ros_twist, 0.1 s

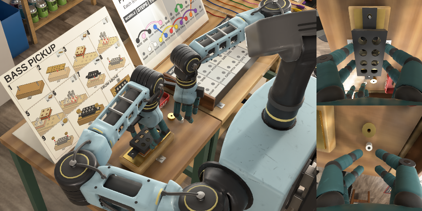R 362 -172 46, -8 -2 -100, 26 -97 0, 22, tips 18 -19 131, 19 19 131, -19 19 131, -19 -19 131. L 394 -8 74, 0 0 -100, 100 0 0, 48, tips 19 32 130, 19 -32 131, -19 -32 131, -19 32 131. Base. Camera -73 584 1016, 40 -55 -73, -80 -60 1

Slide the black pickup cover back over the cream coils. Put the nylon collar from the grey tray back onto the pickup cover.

right_twist: {linear: {x: 0.000, y: 0.000, z: 0.000}, angular: {x: 0.00, y: 0.00, z: 0.00}}
right_gripper: {position: 0.022}
right_thumb: {thumb_x: 0.000, thumb_y: 0.000, thumb_z: 0.000}
right_index: {index_x: 0.000, index_y: 0.000, index_z: 0.000}
right_middle: {middle_x: 0.000, middle_y: 0.000, middle_z: 0.000}
right_ring: {ring_x: 0.000, ring_y: 0.000, ring_z: 0.000}
left_twist: {linear: {x: -0.007, y: -0.002, z: -0.026}, angular: {x: 0.00, y: 0.00, z: 0.00}}
left_gripper: {position: 0.033}
left_thumb: {thumb_x: 0.000, thumb_y: 0.000, thumb_z: 0.000}
left_index: {index_x: 0.000, index_y: 0.000, index_z: 0.000}
left_middle: {middle_x: 0.000, middle_y: 0.000, middle_z: 0.000}
left_ring: {ring_x: 0.000, ring_y: 0.000, ring_z: 0.000}
cmd_vel: {linear: {x: 0.000, y: 0.000}, angular: {z: 0.00}}
